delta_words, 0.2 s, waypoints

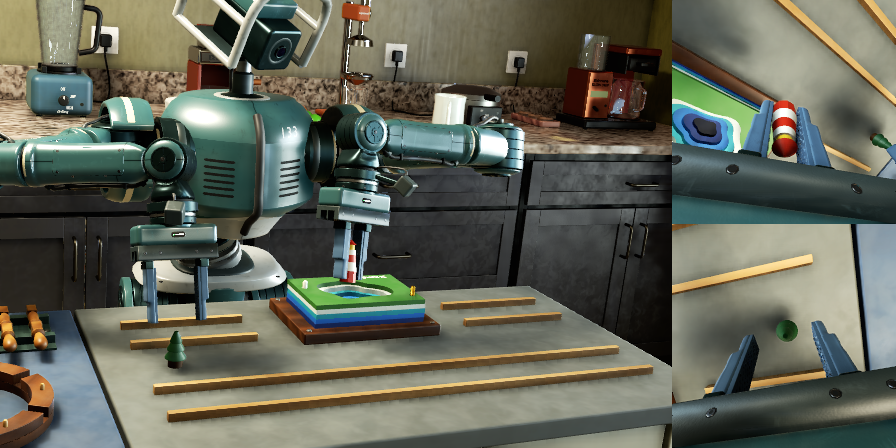R -180 460 1252, 13 95 -29, -91 0 -41, 56. L 53 421 1383, -2 96 -28, -72 -21 -66, 23. Base. Camera 537, 2 25 97, 100 -8 0

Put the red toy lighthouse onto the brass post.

R right 0 L right 23 up 8 away 17 tipnear 3 ccw 15 tipleft 4 close 6
